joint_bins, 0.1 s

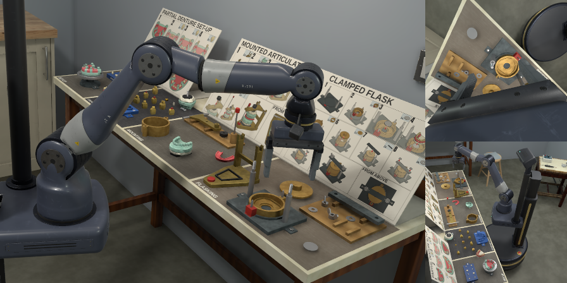R joints 28 44 39 0 97 73, 566 -263 144, 0 1 -100, -98 18 0, 97. Torso joints 361. Base. Camera 77 -1269 690, 26 88 -41, 97 -24 10

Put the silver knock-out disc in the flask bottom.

132 142 106 127 136 123 142 128 128 128 128
